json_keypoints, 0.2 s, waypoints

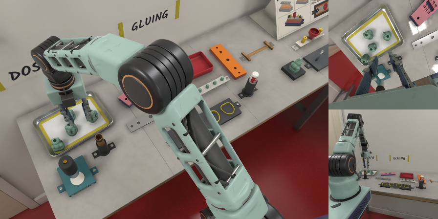R 573 182 121, -1 1 -100, -22 -97 -1, 40. Base. Camera 37 204 906, 45 -29 -84, -52 -85 1
{"arm": {"points": [574.4, 181.0, 240.6, 579.7, 211.3, 120.8, 566.2, 152.7, 120.4]}, "base": [0.0, 0.0, 0.000]}

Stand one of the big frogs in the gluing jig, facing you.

{"arm": {"points": [595.6, 209.1, 216.6, 601.1, 240.0, 96.9, 589.9, 180.9, 96.3]}, "base": [-0.4, 0.0, 0.000]}
